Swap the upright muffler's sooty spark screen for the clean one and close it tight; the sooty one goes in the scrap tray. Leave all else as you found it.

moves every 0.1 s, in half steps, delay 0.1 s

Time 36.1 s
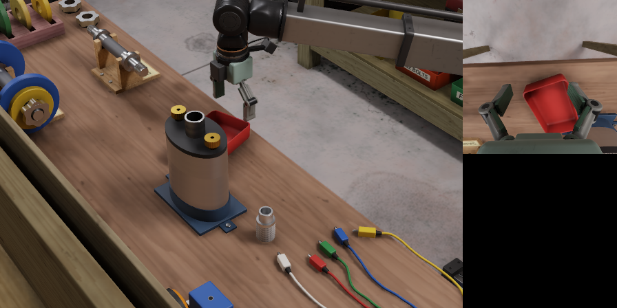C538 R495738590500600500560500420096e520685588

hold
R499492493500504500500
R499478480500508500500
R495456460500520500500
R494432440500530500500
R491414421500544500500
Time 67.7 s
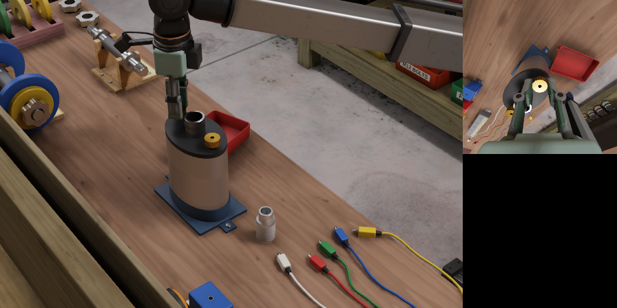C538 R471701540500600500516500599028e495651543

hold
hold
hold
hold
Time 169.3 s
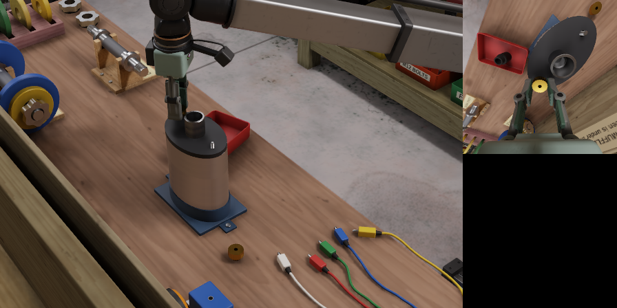C538 R471701540500600500469500405027e495651543

R503502500499658498500
R503502500500658500500
R503502500500658500500
R502502499500658500500
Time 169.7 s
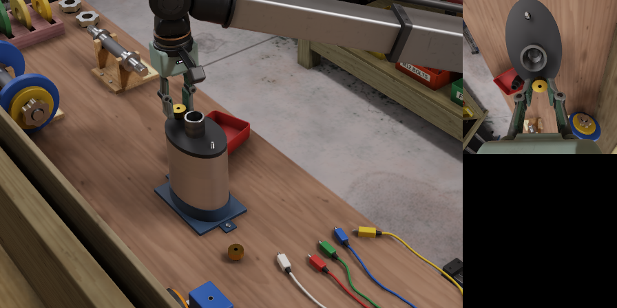C538 R471702541500600500409500459027e495651544

R502502499500658500500
R502502499500658500500
R502502499500658500500
R502502499500658500500
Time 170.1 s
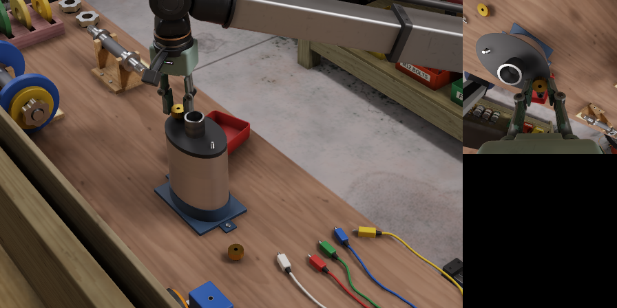C538 R471702541500600500409500540027e495651543

R502502499500650500500
R502502499500612500500
R500502500500566500500
hold
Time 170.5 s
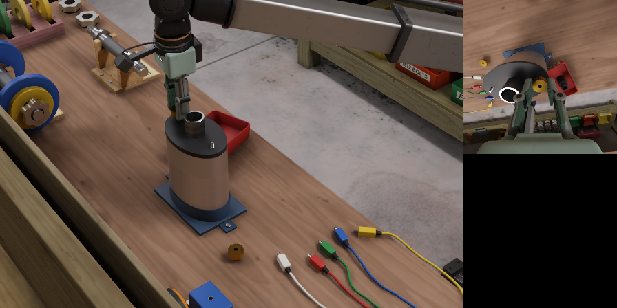C538 R471702540500600500459500591027e495651543

hold
hold
hold
R500502500500500500510
R500502500500500500505
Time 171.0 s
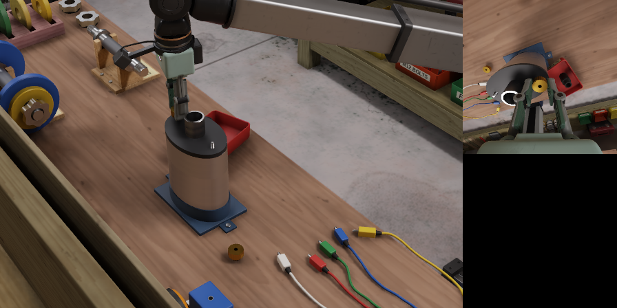C538 R471702540500600500466500594027e495651543

hold
hold
R500500500500492500500
R500500500500454500500
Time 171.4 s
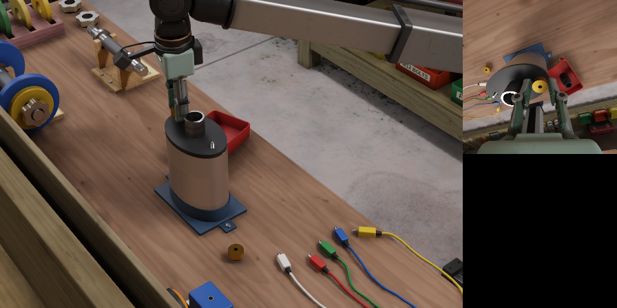C538 R471702540500600500466500594032e495652543

R500500500500408500500
R500498500500372500500
R500498500500352500500
R500498500500346500500
